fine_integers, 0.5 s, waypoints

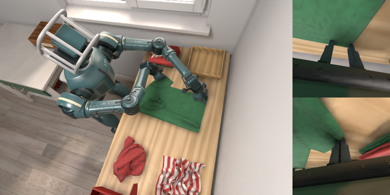R 389 236 17, 40 31 -86, -62 78 0, 2. L 699 141 18, 50 -1 -87, 3 100 1, 34. Base. Camera 634 -365 1045, -27 36 -89, 93 34 -14
38908,23648,1722,-8654,24804,2303,197,69913,14149,1760,421,26157,34,3373,0,0,0

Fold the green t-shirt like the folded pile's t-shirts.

39038,23549,1332,-8661,24839,2242,0,69866,14029,1135,471,26149,27,3379,-8,20,4
